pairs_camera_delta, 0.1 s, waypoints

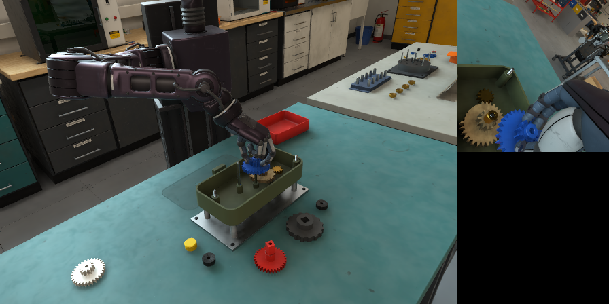R 61 17 728, 6 86 51, 98 5 -21, 20, tips 13 23 104, 20 55 105, 5 56 105, -8 34 53, -17 33 47. Camera 518, -6 -86 -51

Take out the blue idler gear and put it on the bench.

position x=+6 y=-22 z=-4 rotation rx=+0.0 ry=-0.1 rz=+0.1 grip=-14 thumb thumb_x=+1 thumb_y=+11 thumb_z=-3 index index_x=-1 index_y=-5 index_z=-2 middle middle_x=+0 middle_y=-5 middle_z=-2 ring ring_x=+0 ring_y=+0 ring_z=+0 little little_x=+0 little_y=+0 little_z=-1
